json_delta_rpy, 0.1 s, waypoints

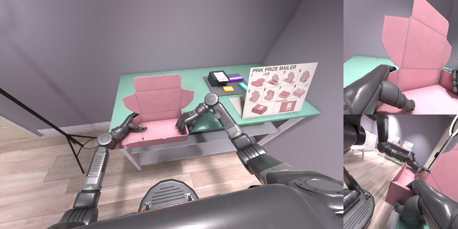R 382 -146 823, -29 24 -92, -1 97 26, 4, tips 19 37 123, 21 57 125, 4 56 124, -12 60 121, -28 89 109. L 494 78 824, 16 -85 -49, -91 7 -42, 73, tips 26 -4 123, 21 -92 126, 4 -92 126, -12 -93 122, -27 -95 107. Base. Head -10 50. Camera 76 -13 1391, 61 -11 -78, -17 -98 0

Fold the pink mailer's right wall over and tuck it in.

{"right": {"position": {"x": -2.3, "y": -1.6, "z": 8.0}, "rotation": {"roll": -0.4, "pitch": 2.7, "yaw": -1.0}, "grip": 0.01, "thumb": {"thumb_x": -1.2, "thumb_y": 13.9, "thumb_z": -4.9}, "index": {"index_x": 0.0, "index_y": -7.0, "index_z": -2.8}, "middle": {"middle_x": -0.1, "middle_y": -2.2, "middle_z": -1.4}, "ring": {"ring_x": 0.0, "ring_y": -1.5, "ring_z": -0.5}, "little": {"little_x": 0.0, "little_y": -1.4, "little_z": 0.5}}, "left": {"position": {"x": -1.7, "y": -2.2, "z": -10.8}, "rotation": {"roll": 0.4, "pitch": -0.3, "yaw": -0.1}, "grip": 0.90, "thumb": {"thumb_x": -14.2, "thumb_y": 13.4, "thumb_z": -2.9}, "index": {"index_x": 0.0, "index_y": -0.2, "index_z": 0.0}, "ring": {"ring_x": 0.0, "ring_y": 0.1, "ring_z": 0.0}, "little": {"little_x": -0.8, "little_y": -0.3, "little_z": -0.7}}, "base": {"forward": 0.2, "left": -0.3, "turn_left": 0.0}, "head": {"pan": 0.7, "tilt": -0.3}}
